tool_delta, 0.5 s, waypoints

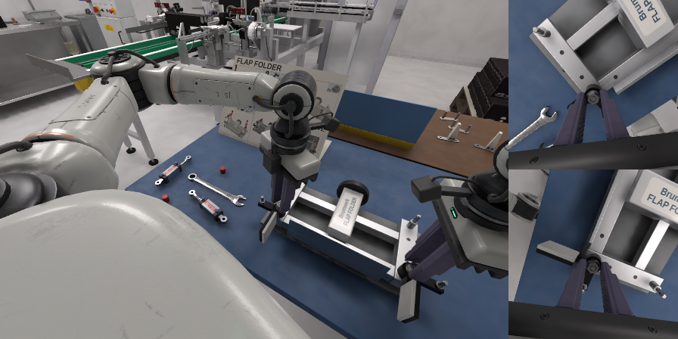R 300 393 170, 0 100 0, 31 0 95, 24. L 62 393 318, 0 100 0, 49 0 -87, 24. Base. Camera 483, 0 67 74, 100 0 0

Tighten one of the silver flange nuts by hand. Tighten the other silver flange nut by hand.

R500500501500499379500 L500500500500500379500
